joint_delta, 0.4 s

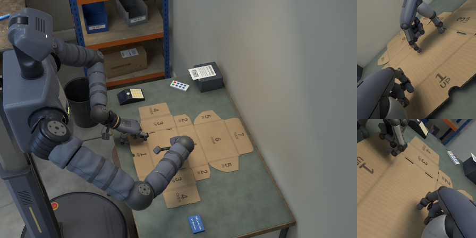R joints 55 34 -78 84 90 -51 -50, 508 -72 17, 1 0 -100, 6 100 0, 48, tips 16 4 125, 14 90 126, 6 44 73, -9 41 65, -21 40 59. L joints 40 33 -96 125 -8 -87 89, 361 44 14, 14 -2 -99, -98 15 -14, 30, tips 16 -15 108, 16 -78 108, 6 -44 75, -10 -40 66, -21 -40 59. Torso joints 738. Base. Camera 221 -1229 1543, 17 66 -74, 97 -25 0

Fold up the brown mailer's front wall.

R492498500487506502484504t499498500i501502500m500500500r500500500l500500500 L510499512507517494490497t499497498i500500500m500500500r500500500l500500500 B500500500
